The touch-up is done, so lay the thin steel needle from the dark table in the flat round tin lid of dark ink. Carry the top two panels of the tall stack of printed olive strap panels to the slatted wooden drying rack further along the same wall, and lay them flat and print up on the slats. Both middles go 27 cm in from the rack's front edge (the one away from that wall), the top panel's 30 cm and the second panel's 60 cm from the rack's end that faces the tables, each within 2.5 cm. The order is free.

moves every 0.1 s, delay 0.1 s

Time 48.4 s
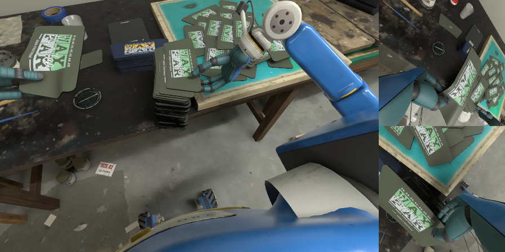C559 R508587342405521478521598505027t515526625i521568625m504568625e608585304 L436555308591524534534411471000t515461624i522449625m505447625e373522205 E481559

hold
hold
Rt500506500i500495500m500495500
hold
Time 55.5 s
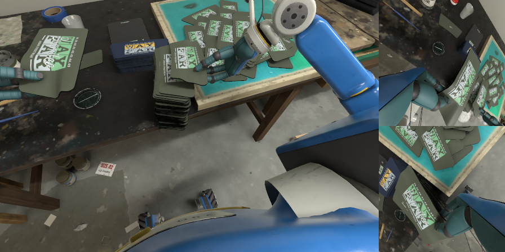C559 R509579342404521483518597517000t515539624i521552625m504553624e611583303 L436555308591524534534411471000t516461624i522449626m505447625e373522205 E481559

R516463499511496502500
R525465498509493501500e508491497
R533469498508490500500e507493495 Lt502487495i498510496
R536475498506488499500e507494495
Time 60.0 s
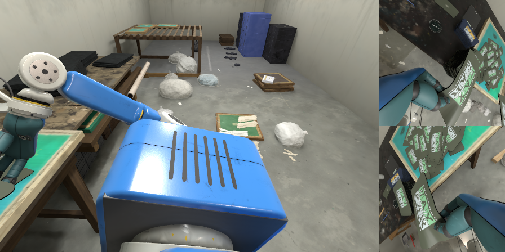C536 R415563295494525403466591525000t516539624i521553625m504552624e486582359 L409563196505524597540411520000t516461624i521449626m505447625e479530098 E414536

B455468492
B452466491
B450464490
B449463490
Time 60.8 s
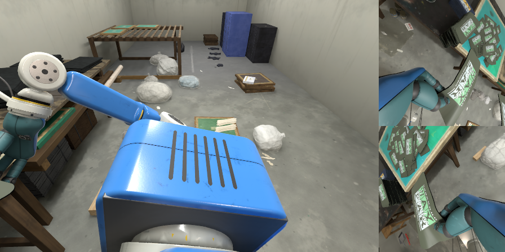C536 R415563295494525403466591525000t516539624i521553625m504552624e486582359 L409563196505524597540411520000t515461624i521449626m504447625e480530098 E414536

B442458489
B441458489
B440457488
B440457488
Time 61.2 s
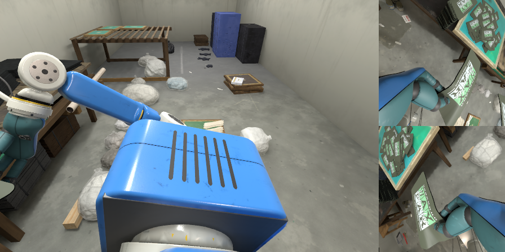C536 R415563295494525403466591525000t516539624i521553625m504552624e486582359 L409562196505524597540411520000t515461624i521449626m504447625e479530098 E414536

B439456488
Rt500510497i500493497m500497499 B438456488
B437455488
B438456488
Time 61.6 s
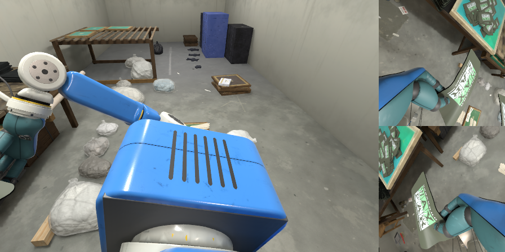C536 R415563295494525403466591525000t515539624i521553625m504552624e486582359 L409563196505524597540411520000t515461624i521449626m504447625e480530098 E414536

B437455488
B437455488
B438455488
B439456488
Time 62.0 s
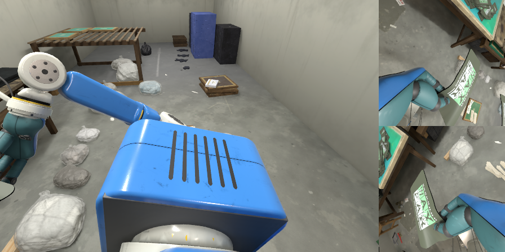C536 R415563295494525403466591525000t515539624i522552625m504552624e486582359 L409563196505524597540411520000t515461624i521449626m504447625e479530098 E414536

B438456488
B439457489
B440457489
B441458489
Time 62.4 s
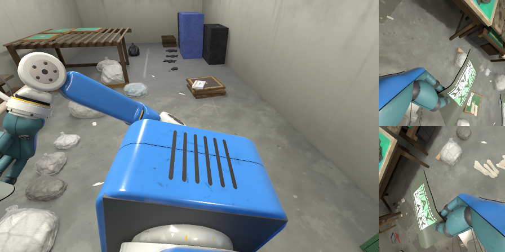C536 R415563295494525403466591525000t515539624i522552625m504552624e486582359 L409562196505524597540411520000t515461624i521449626m504447625e479530097 E414536

B442459489
B443459489
B445461489
B447462490
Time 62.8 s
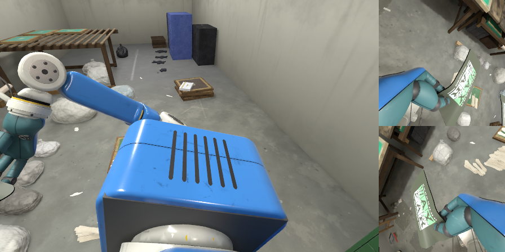C536 R415563295494525403466591525000t515539624i522552625m504552624e486582359 L409562196505524597540411520000t515461624i521449626m504447625e479530097 E414536

B448463490
B450464490
B452466490
B453466491
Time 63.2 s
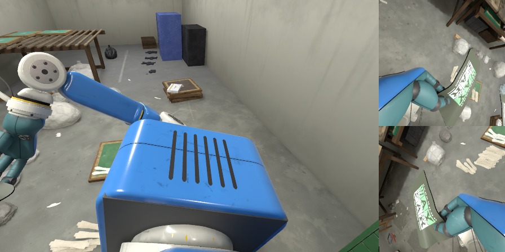C536 R415563295494524403466591525000t515539624i522552625m504552624e485582359 L409562196505524597540411520000t515461624i521449626m504447625e479530097 E414536

B456468492
B458470492
B460472492
B462473493
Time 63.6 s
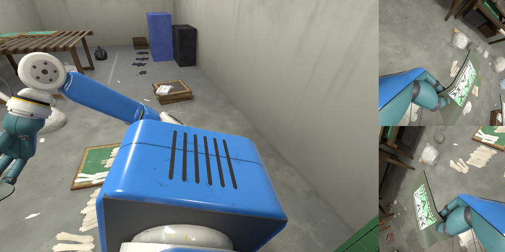C536 R415563295494524403466591525000t515539624i522552625m504552624e485582358 L409562196505524597540411520000t515461624i521449626m504447625e479530097 E414536

B465474493
B468476494
B470478494
B473481495
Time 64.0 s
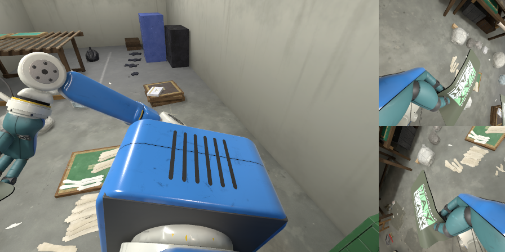C536 R415563295494524403466591525000t515539624i522552625m504552624e485582359 L409562196505524597540411520000t515461624i521449626m504447625e479530097 E414536

Rt500511496i499495498 B476483495
B478485496
B481486496
B485488497
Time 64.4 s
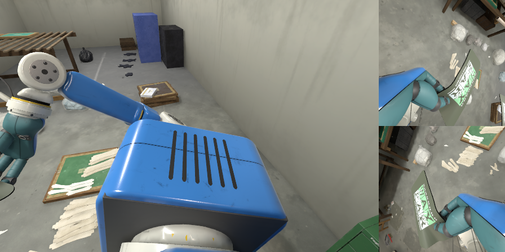C536 R415563295494524403466591525000t515539624i521553625m504552624e486582359 L409562196505524597540411520000t515461624i521449626m504447625e479530097 E414536

B487491498
B490493498
B493495498
B496497499
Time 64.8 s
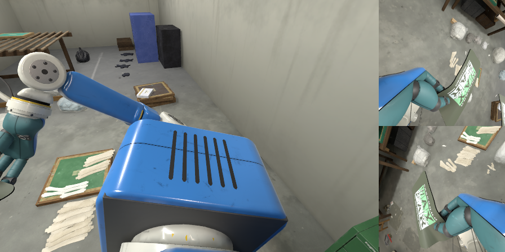C536 R415563295494524403466591525000t515539624i521553625m504552624e486582358 L409562196505524597540411520000t515461624i521449626m504447625e479530097 E414536

hold
B500497500
B500494500
B500490500
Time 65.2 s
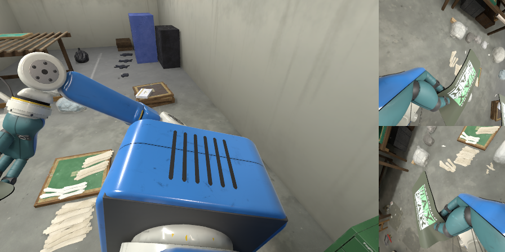C536 R415563295494525403466591525000t515539624i521553625m504552624e486582359 L409562196505524597540411520000t515461624i521449626m504447625e479530098 E414536

B500486500
B499482500
B498478500
B499475500
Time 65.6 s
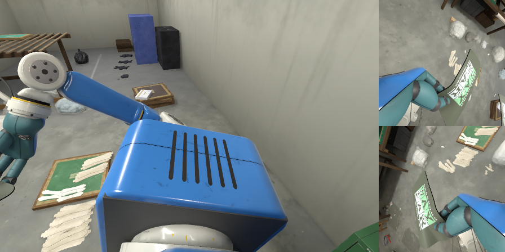C536 R415563295494525403466591526000t515539624i521553625m504552624e486582360 L409563196505524597540411520000t515461624i521449626m504447625e479530099 E414536

B499472500
B498468500
B498465500
B498462500
